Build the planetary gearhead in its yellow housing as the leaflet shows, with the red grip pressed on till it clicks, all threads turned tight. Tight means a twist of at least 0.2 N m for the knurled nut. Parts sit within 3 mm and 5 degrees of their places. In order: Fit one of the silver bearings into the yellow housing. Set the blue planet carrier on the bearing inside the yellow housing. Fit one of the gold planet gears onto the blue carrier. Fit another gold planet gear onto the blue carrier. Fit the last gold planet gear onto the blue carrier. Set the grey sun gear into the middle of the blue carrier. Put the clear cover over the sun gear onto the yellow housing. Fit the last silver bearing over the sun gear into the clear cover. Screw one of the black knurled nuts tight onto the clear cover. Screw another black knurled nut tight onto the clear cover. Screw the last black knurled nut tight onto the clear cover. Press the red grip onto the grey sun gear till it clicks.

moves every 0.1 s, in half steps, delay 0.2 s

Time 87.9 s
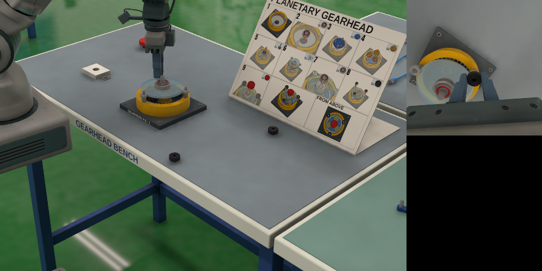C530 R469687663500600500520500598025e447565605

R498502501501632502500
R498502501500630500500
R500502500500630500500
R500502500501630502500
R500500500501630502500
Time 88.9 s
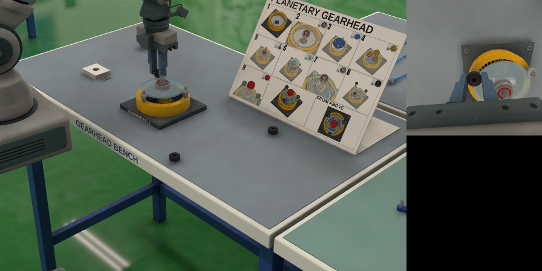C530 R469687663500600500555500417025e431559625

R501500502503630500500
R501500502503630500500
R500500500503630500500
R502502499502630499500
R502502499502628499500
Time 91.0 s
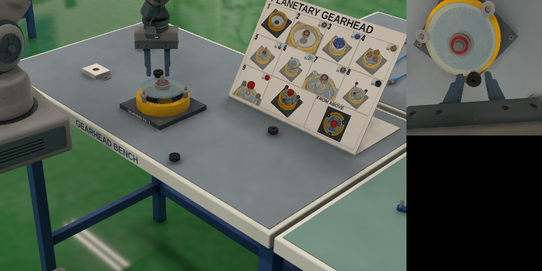C530 R469687663500600500401500490038e419560640

R500500500500370500500
R503500500500372500500
R500500500500372500500
R498500501499372498500
R500500500499370498500
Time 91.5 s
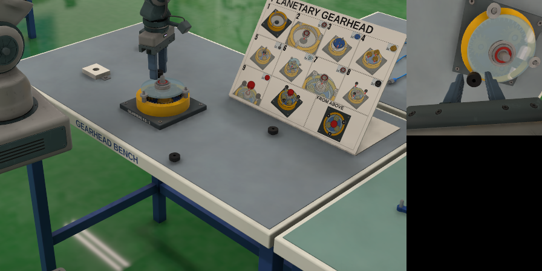C530 R469687663500600500476501403038e427558630

R500500500499370498500
R500500500498372501500
R500500500498372501500e534506462
R502500499500372500500
R500500497500370500500
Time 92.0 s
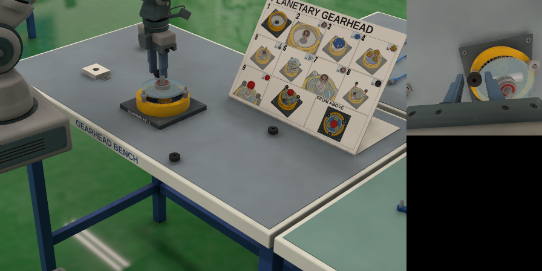C530 R469687663500600500569500428038e432559624

R499500498499370498500
R500500503499372498500
R500500500500372500500
R500500500500372500500
R502500499500370500500
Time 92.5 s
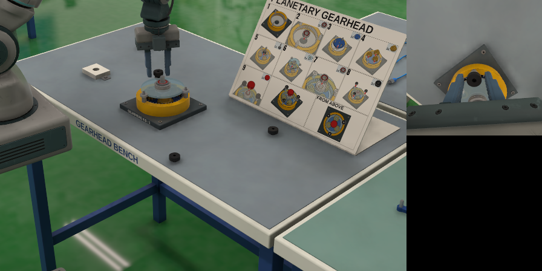C530 R469687663500600500595500531038e439561615

R498500501500370500500
R500500500500372500500
R500500500500388500463
R500500500500470500500
R500500500500562500500
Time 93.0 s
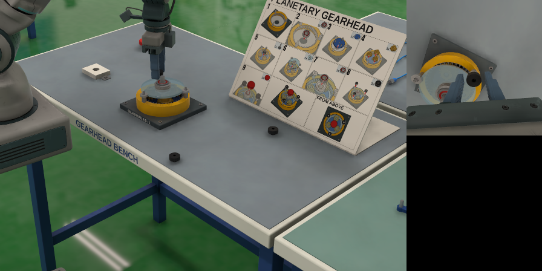C530 R469687663500600500514500599038e447565606

R500500500500618500500e470480530
R500500500500630500500
R500500500500630500500
R500500500500630500500
R500500500502630499500
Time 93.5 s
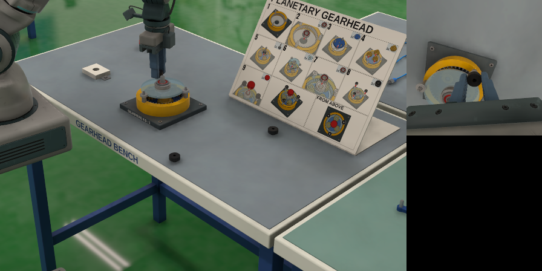C530 R469687663500600500561500579025e443563611

R500500500500630500500
R500500500500628500500
R500500500500628500500
R500500500500630500500
R500500500500630500500
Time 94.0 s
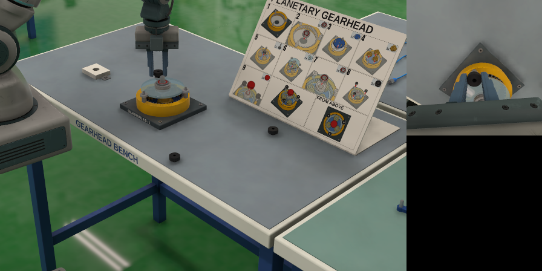C530 R469687663500600500600500491025e437560618

R500500500501628502500
R500500500503628500500
R500500500503630500500
R500500500503630500500
R500500500501630502500
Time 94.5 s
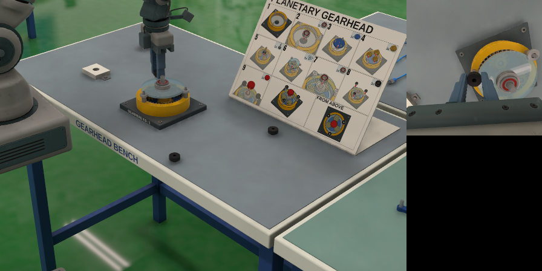C530 R469687663500600500525500403025e428559629

R500500500503628500500e479500526
R500500500502628499500
R500500500502630499500
R500500500500630500500
R500500500501630502500
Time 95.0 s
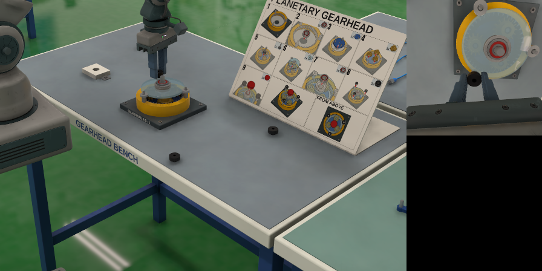C530 R469687663500600500432500427025e423559635

R500500500501632502500
R500500500500624500500
R500500500500582500500
R500500500500536500500
R500500497500510500500
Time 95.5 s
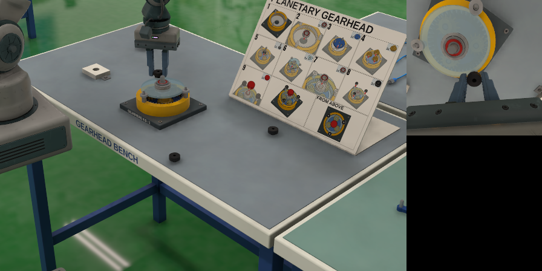C530 R469687663500600500406500535026e416561645

hold
hold
R499500498500500500513
hold
hold
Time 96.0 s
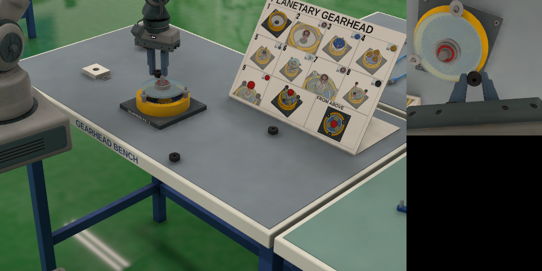C530 R469687663500600500409500542025e416561645

hold
hold
hold
R502480499
R506458495500496500500
R531442481499466498500
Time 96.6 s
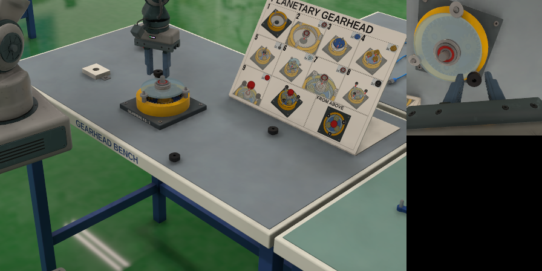C530 R469687663500600500409500542038e416561645

R559444462499432498500
R587458446500404500500
R603476437500390500500
R612490432500386500500
R617500429499388498504
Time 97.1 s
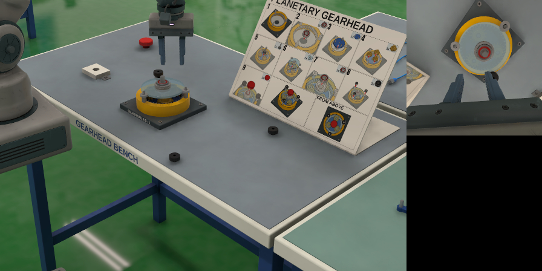C530 R482675655500600500400500494038e418557636

R620510426499392498500
R620516426499394498500
R618524428498394501500
R617530429500394500500
R612538430499390498500
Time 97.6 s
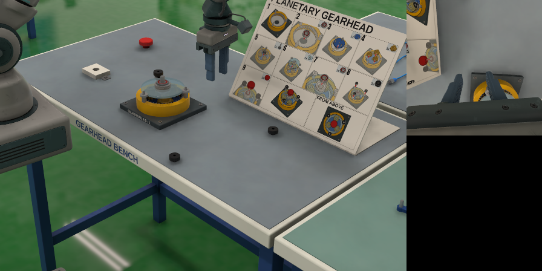C530 R513677635500600500455500411042e444566621

R608544433500386497500
R596554442499390498500
R581560451499402498500
R551558468499436498500
R528546484502470499500
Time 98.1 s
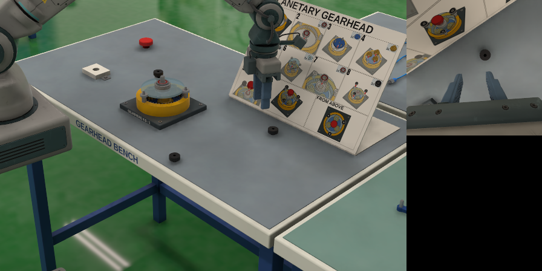C530 R537688620500600500537500407042e461581608

R509526496
R503510500500498500500
hold
hold
R500500500
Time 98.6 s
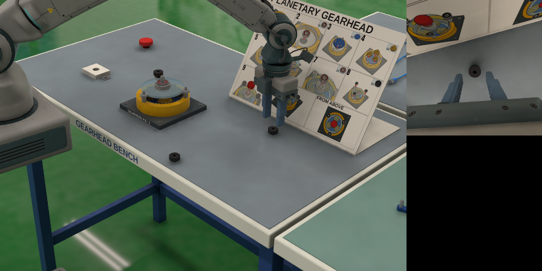C530 R542696616500600500556500417042e468591603

R502508499
R502524499
R500536497
R500538497
R502528499
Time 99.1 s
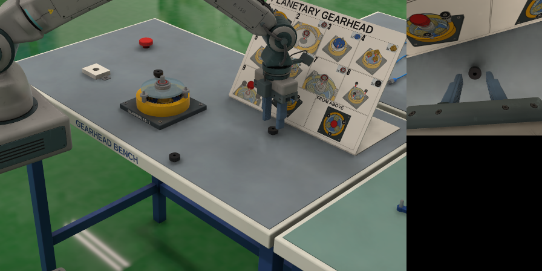C530 R542700616500600500556500417042e469594604

R500516500
R500504500499500498460
R500498500499500498460
R500498500500500500475
hold
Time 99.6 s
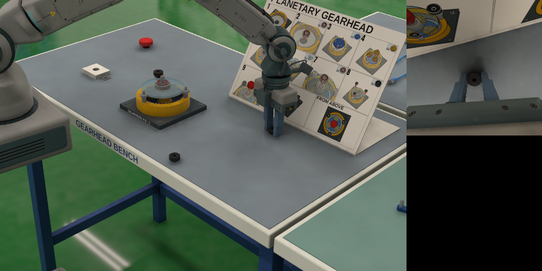C530 R542704616500600500556500417025e470596604

hold
hold
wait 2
R495482504500496500500
R488462507500486500500
R471448515500456500500
